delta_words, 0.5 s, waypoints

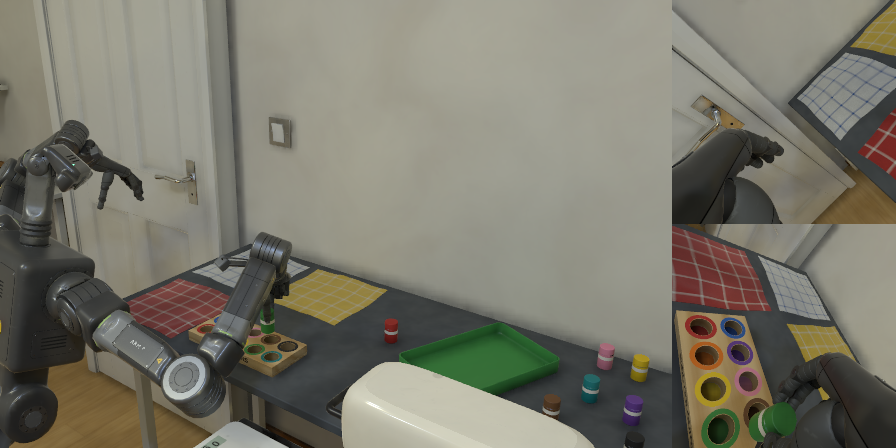R -158 718 1350, 1 100 1, -11 -1 99, 25, tips 15 26 124, 23 66 125, 5 66 125, -10 43 56, -22 42 51. L -606 587 1770, 0 100 0, -74 0 -67, 96, tips 15 12 123, 21 -106 124, 4 -106 125, -13 -107 122, -28 -104 102. Base. Camera 831, 0 35 94, 100 0 0

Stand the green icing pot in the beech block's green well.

R left 31 down 28 near 14 ccw 1 tipleft 1 close 15t501516495i499493498m500491497r500500500l501500501 L right 0 B500500500
